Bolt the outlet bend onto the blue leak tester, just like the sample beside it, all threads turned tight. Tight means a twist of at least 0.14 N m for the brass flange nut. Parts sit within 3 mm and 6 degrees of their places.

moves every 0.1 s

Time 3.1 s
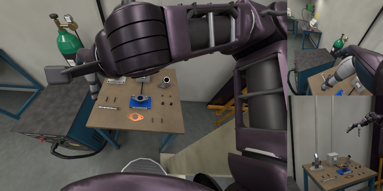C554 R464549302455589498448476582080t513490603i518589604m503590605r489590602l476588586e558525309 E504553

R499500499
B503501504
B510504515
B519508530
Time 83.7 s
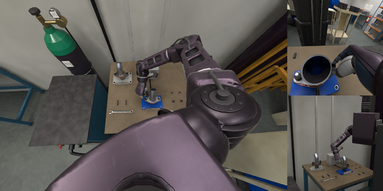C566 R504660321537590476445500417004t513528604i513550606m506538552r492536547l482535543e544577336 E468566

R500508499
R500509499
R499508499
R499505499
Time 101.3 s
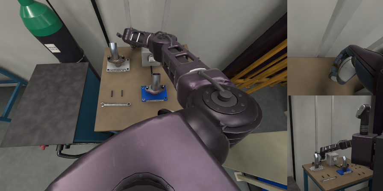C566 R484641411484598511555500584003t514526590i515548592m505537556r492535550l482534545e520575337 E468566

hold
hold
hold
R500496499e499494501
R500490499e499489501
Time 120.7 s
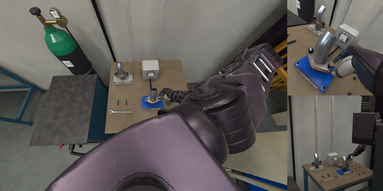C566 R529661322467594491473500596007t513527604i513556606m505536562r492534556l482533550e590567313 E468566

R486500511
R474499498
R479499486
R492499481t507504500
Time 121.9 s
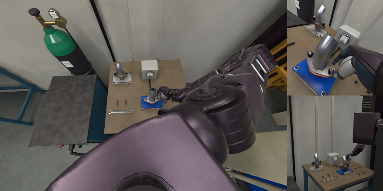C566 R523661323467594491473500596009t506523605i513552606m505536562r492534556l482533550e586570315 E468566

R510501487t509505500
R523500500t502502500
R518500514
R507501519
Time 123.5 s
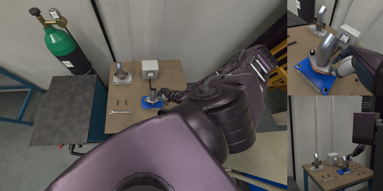C566 R525661322467594491473500596005t514527604i513553605m505536563r492534556l482533550e587570314 E468566

R513500497i500499500
R519500509
R513500519
R496499516i500494499
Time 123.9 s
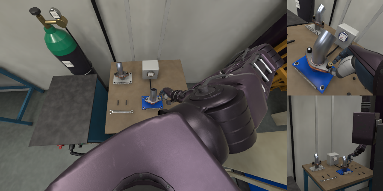C566 R529661324467594491473500596005t513527604i513553606m505536562r492534556l482533550e589567313 E468566

R478500505i500498500
R475500491
R484499482i500501500e494508504
R502500484t507506500
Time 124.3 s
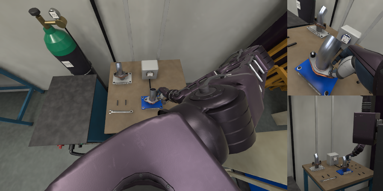C566 R522661322467594491473500596006t511525605i513552605m505536562r492534556l482533550e586570315 E468566

R520500494t502502500
R523500508
R513501518
R496500516t499500500i499495499
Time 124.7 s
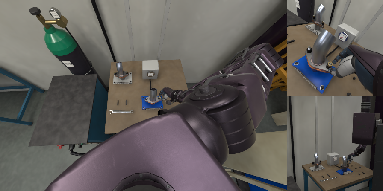C566 R529661324467594491473500596005t513527605i513554606m505536562r492534556l482533550e589567313 E468566

R477499505
R475499492i500499500
R485499482t505504499
R502500484t508507499
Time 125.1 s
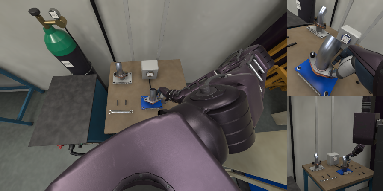C566 R522661322467594491473500596007t511525605i513552605m505536562r492534556l482533550e586570315 E468566

R520500493t503503500
R523500507t500501500
R513501518t499499500
R496500516t499499500
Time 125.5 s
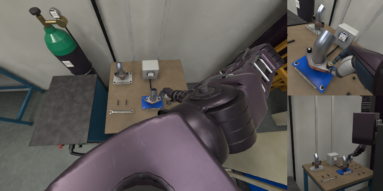C566 R529661324467594491473500596005t513527604i513553606m505536562r492534556l482533550e589567313 E468566

R477500506
R475500491
R484499482
R503500484t506507499
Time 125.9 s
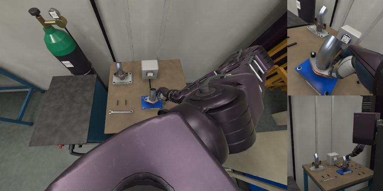C566 R522661322467594491473500596007t511524605i513552606m505536562r492534556l482533550e586571315 E468566

R521500494t502503500
R523500507t500501500
R513501519
R495500516e496498506
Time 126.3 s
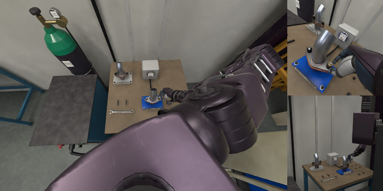C566 R529661324467594491473500596005t513527605i513553606m505536562r492534556l482533550e589567313 E468566

R477499505e489508510
R475499492
R485499482
R503500484t507507499
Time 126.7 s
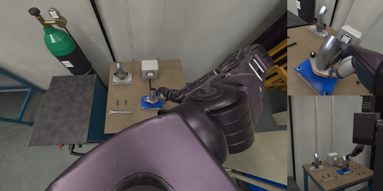C566 R522661322467594491473500596007t511525605i513552606m505536562r492534556l482533550e586570315 E468566

R521501493t502502500
R523500507
R513500518
R495499516
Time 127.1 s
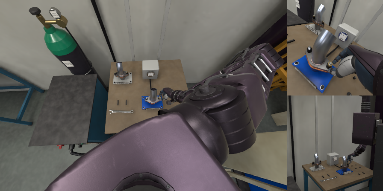C566 R529661324467594491473500596005t513527605i513553606m505536562r492534556l482533550e589567313 E468566

R477500506
R475500492
R485499482t504504499
R503500484t505507499
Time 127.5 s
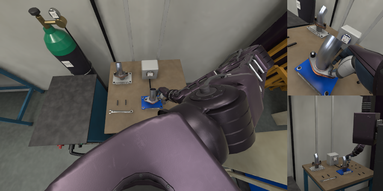C566 R522661323467594491473500596008t511523605i513552606m505536562r492534556l482533550e586570315 E468566

R521500494t501502499
R523500508
R513501518
R495500516
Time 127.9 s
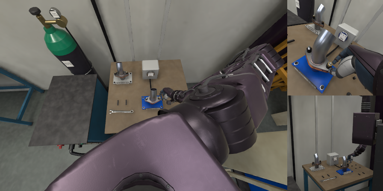C566 R529661324467594491473500596005t513527604i513553606m505536562r492534556l482533550e589567313 E468566

R477499506
R475500491e489511508
R484499481
R502500484t507507500
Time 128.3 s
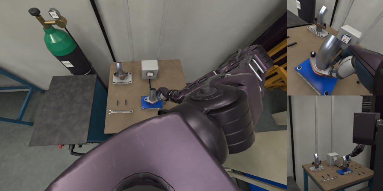C566 R522661322467594491473500596007t511525604i513552606m505536562r492534556l482533550e586570315 E468566

R520500494t502502500
R523500508
R513501519t499500500
R496500516
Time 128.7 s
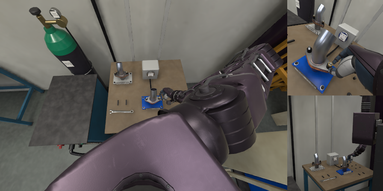C566 R529661324467594491473500596005t513527604i513553606m505536562r492534556l482533550e589567314 E468566

R478499505
R475499491
R484499481
R501500484t509506500
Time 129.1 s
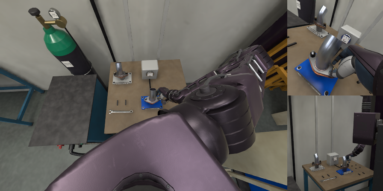C566 R522661323467594491473500596008t509523605i513552606m505536562r492534556l482533550e585571315 E468566

R520501494t503502500
R523500508t500501500
R513500518t499500500
R494499516i500495499
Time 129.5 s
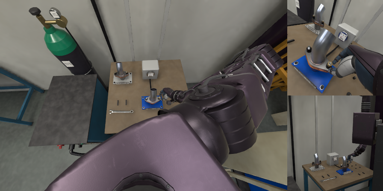C566 R529661322467594491473500596006t513527605i513554606m505536562r492534556l482533550e590567313 E468566

R476500505i500499500
R478500495
R493499492
R504499494t508507499
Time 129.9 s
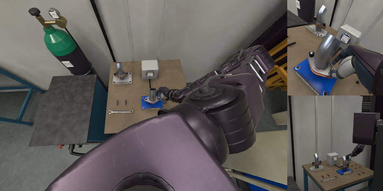C566 R523661324467594491473500596008t511523605i513552606m505536562r492534556l482533550e587570315 E468566

Rt504506499
hold
Rt501503499
Rt500502499
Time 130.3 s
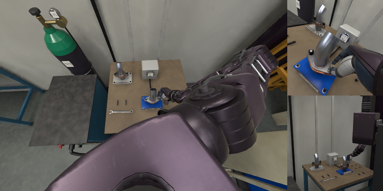C566 R525661323467594491473500596004t515527605i513552606m505536562r492534556l482533550e588569314 E468566

R499500500t499498499i500504499
Rt498496500
Rt498496500
Rt498497500
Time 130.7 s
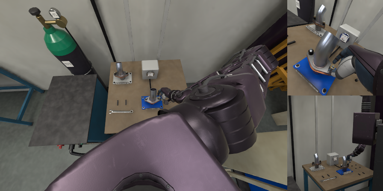C566 R526661323467594491473500596010t513523604i513556605m505536562r492534556l482533550e588569314 E468566

R499499499
R499495500500499500500
R501491501500497500500
R503489503500493500500t500500501
R505489504500489500500
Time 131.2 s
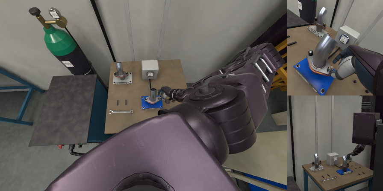C566 R526659323468594489469500595011t513523604i513556605m505536562r492534556l482533550e589566313 E468566

R506488505500487500500
R506488505500487500500
R506490505500488500500
R505493504500490500500
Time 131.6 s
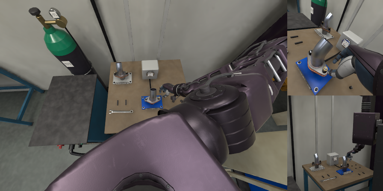C566 R529654325470594484453500588011t513523605i513556605m505536562r492534556l482533550e593560311 E468566

R503495503500493500500
R501496502500495500500
R500497501
hold
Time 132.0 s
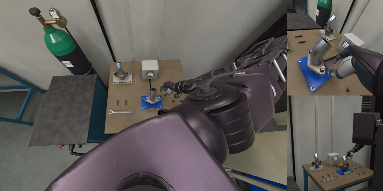C566 R531653326471594482446500584010t513523605i513556605m505536562r492534556l482533550e594557310 E468566

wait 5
R498500499
hold
hold
hold
R494504498500498500500
R490509495500496500500
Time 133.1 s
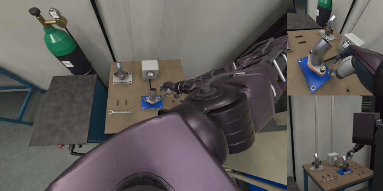C566 R530653326471594482446500584010t513523605i513556605m505536562r492534556l482533550e593558311 E468566

R488513494500495500500
R488514494500496500500
R491513495500497500500
R494512496500497499500
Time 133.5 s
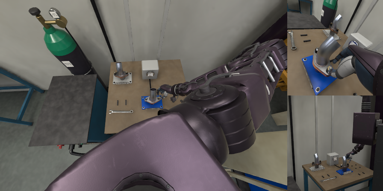C566 R526659324472594480441500581010t513523605i513556605m505536562r492534556l482533550e590564313 E468566

R496510497e494506506
R498507499
R498503500
hold
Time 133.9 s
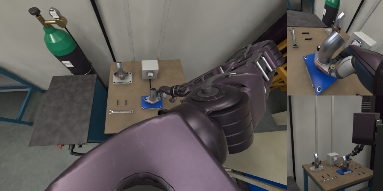C566 R525662323473594479440500580010t513523605i513556605m505536562r492534556l482533550e588566314 E468566

hold
hold
Rt500506500i500497501
hold
Rt500506499i500496500
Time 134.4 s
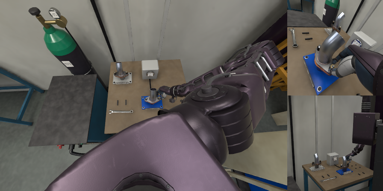C566 R525662323473594479440500580006t513526605i513554606m505536562r492534556l482533550e588566314 E468566

Rt500501500i500494500
Rt500500499i500494500
Ri500495500
Rt500507498i501495498
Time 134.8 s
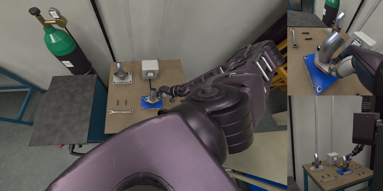C566 R525662323473594479440500580005t513525605i513549606m505536562r492534556l482533550e588566314 E468566

Rt502519494i503485494m500500498r500500498l500500498
Rt503528489i504478489m500500497
Rt503528488i504477488r500500497l501500498
Rm500500497l501500498
Rt504526489m500500497r500500498
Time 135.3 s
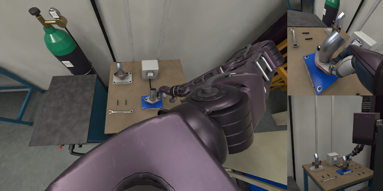C566 R525662323473594479440500580001t512528604i514548605m505536559r492533553l483533547e588566315 E468566

R499500500500504500500r500500498l500500498
R499500500500511500500m500500497r500500498l500500498
R499500499500516500500
R499500499500518500500t505526488m500500497r500500498l500501498
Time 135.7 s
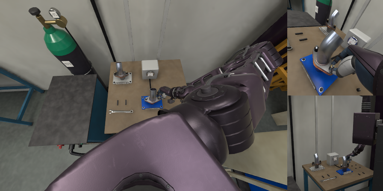C566 R525662323470594483450500587001t511528604i514547605m505537556r492533551l482533545e588566314 E468566

R499500499500518500500
R500500500500518500500
R500500500500518500500t508527488i504476487m500501499r500501499l500501499
R500500500500518500500
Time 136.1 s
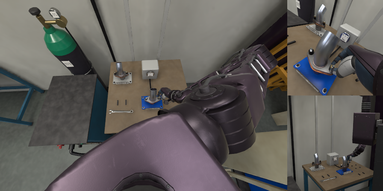C566 R526662323467594491476500597001t510529604i514547605m505537553r492534549l482534544e587569315 E468566

R500500499500518500500t509529486i504474486m500501499r500501499l500501499
R500500499500518500500t510529486i505474486
R500500499500518499500r499501499
R500500499500518499500
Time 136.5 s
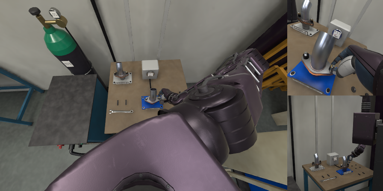C566 R526662323466594500501501600001t510529604i514548605m505538553r492535548l482535543e586573315 E468566

R500500499500518500500
R499500498500518500500
R499500499500514500500
R500500499500508500500
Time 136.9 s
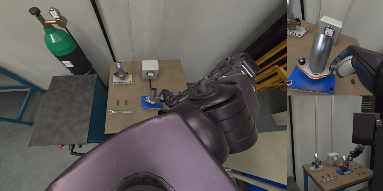C566 R526662323466594507522501598001t509529604i514548605m505538553r491535547l482535543e583578315 E468566

Rt512529486r500501499
hold
hold
Rt506516495i502486494
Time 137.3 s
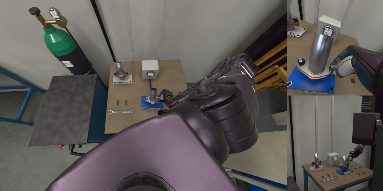C566 R526662323466594507523501597001t510529604i514548605m505538553r491536547l482535543e583578315 E468566

Rt499500500i500499500r500499500
Rt500498500i500502500
Rt500496500i500504500
Rt501494500i499507500m500500502r500500501l500500501
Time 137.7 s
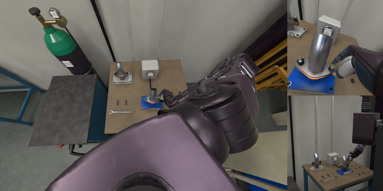C566 R526662323466594507523501597007t509525604i513552606m506538553r492535547l482535543e583578315 E468566

Rt502495500i499507500m500500503r500499503l501498502
Rt503498500i499504500m500499504r500499506l500498504
Rm500499506l500499503
R499497500i500499500m500500504
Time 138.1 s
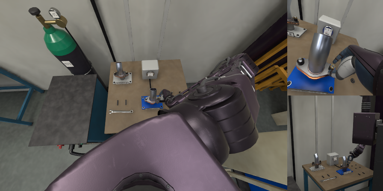C566 R526662323466594507523501597012t512522604i512557606m506537559r492534553l482533547e583578315 E468566

R500493500500498500500m500501503r500500502l500500501
R502490500500495500500m500500502r500500502l500500501
R505488500500491500500l500500501
R507487500500489500500l501500501
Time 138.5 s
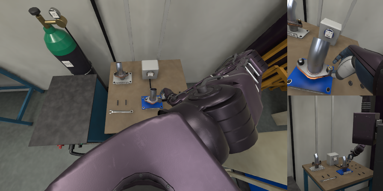C566 R527658323466594504515501599011t512522604i513556606m506537561r492534555l482533548e586574314 E468566

R508487501501487500500m500500501r500500501l501500501
R507488501500487500500l500500501
R507490501500489500500l500500502
R505493500500491500500
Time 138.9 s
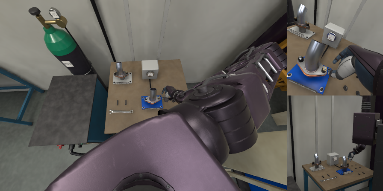C566 R531653323466594499498500600011t512522604i513556606m506537562r492534555l482533550e590565312 E468566

R503495500500494500500
R501497500500496500500
hold
hold
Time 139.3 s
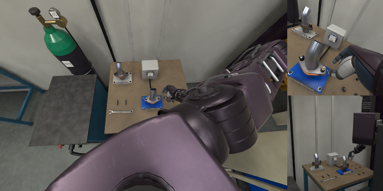C566 R531652323466594498493500600011t512522604i513556606m506537562r492534555l482533550e592562311 E468566

hold
hold
hold
R500500500
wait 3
Rt501499500i500502500
Rt500493501i499510501
